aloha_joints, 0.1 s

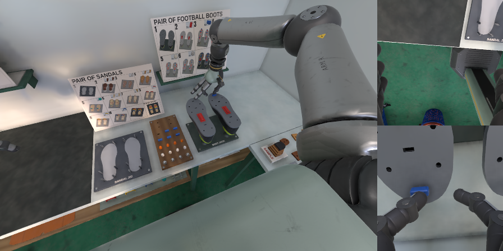R joints 108 36 -127 67 -69 24 32, 643 -357 157, 2 3 -100, 1 100 3, 31, tips 0 -25 144, 23 100 131, 0 24 147, -23 100 131. L joints -15 133 16 109 -70 37 -142, 451 425 333, 0 0 -100, 0 -100 0, 126, tips 0 76 145, 23 -74 147, 0 -74 147, -23 -74 147. Torso joints 761. Base. Head -21 53. Camera 122 -25 662, 56 -22 -80, -36 -93 0
[-0.259, 2.319, 0.278, 1.908, -1.229, 0.648, -2.482, 1.00, 0.000, 0.076, 0.145, 0.023, -0.074, 0.147, 0.000, -0.074, 0.147, -0.023, -0.074, 0.147, 1.888, 0.623, -2.219, 1.171, -1.209, 0.427, 0.558, 0.24, 0.000, -0.025, 0.144, 0.023, 0.100, 0.131, 0.000, 0.024, 0.147, -0.023, 0.100, 0.131, 0.761, 0.000, 0.000, 0.000, -0.367, 0.926]

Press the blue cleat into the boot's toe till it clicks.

[-0.271, 2.327, 0.283, 1.897, -1.226, 0.652, -2.482, 1.00, 0.000, 0.076, 0.145, 0.023, -0.074, 0.147, 0.000, -0.074, 0.147, -0.023, -0.074, 0.147, 1.859, 0.617, -2.221, 1.151, -1.190, 0.433, 0.551, 0.25, 0.000, -0.025, 0.144, 0.023, 0.103, 0.129, 0.000, 0.024, 0.147, -0.023, 0.103, 0.129, 0.760, 0.000, 0.000, 0.001, -0.367, 0.926]
